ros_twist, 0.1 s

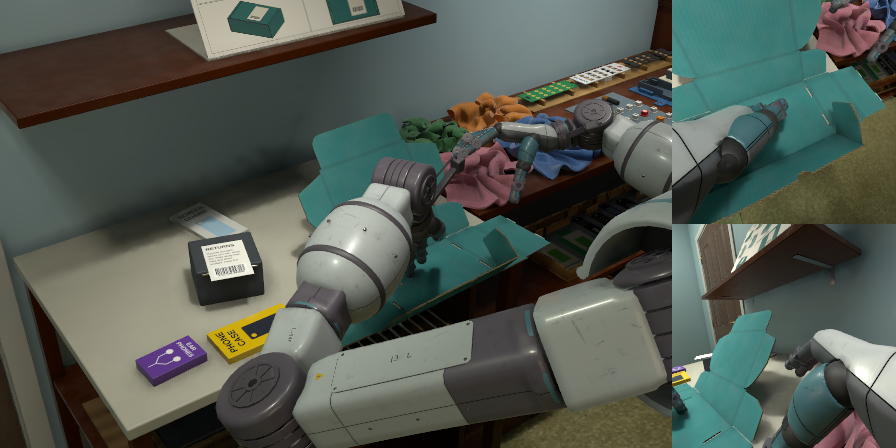R 815 -256 887, -5 77 -63, 82 40 41, 119, tips 23 -13 152, 30 130 153, 6 130 154. L 599 18 867, -50 -39 -78, -86 12 49, 35, tips 72 -128 92, 38 -177 120, 6 -190 126. Base. Camera -287 881 1732, 70 -48 -52, -57 -82 -2

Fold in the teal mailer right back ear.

right_twist: {linear: {x: 0.011, y: 0.052, z: -0.049}, angular: {x: 0.07, y: 0.36, z: 0.04}}
right_gripper: {position: 0.118}
right_thumb: {thumb_x: 0.000, thumb_y: 0.000, thumb_z: 0.000}
right_index: {index_x: 0.000, index_y: 0.000, index_z: 0.000}
right_middle: {middle_x: 0.000, middle_y: 0.000, middle_z: 0.000}
left_twist: {linear: {x: 0.000, y: 0.000, z: 0.000}, angular: {x: 0.00, y: 0.00, z: 0.00}}
left_gripper: {position: 0.020}
left_thumb: {thumb_x: 0.000, thumb_y: 0.000, thumb_z: 0.000}
left_index: {index_x: 0.000, index_y: 0.000, index_z: 0.000}
left_middle: {middle_x: 0.000, middle_y: 0.000, middle_z: 0.000}
cmd_vel: {linear: {x: 0.000, y: 0.000}, angular: {z: 0.00}}
